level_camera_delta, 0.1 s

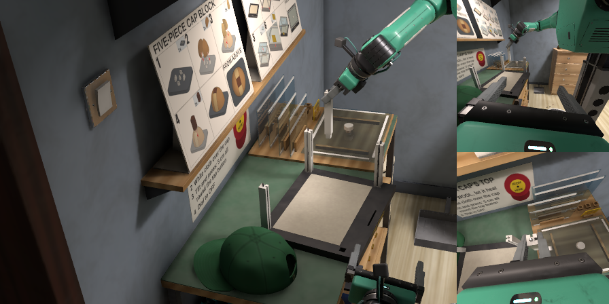R 223 774 1539, -60 74 30, 44 0 90, 20. L 241 796 861, 32 5 95, 93 16 -33, 110. Base. Camera 1810, -5 52 85, 100 9 0

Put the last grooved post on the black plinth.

R492510437500501500480 L500500500 B500500500
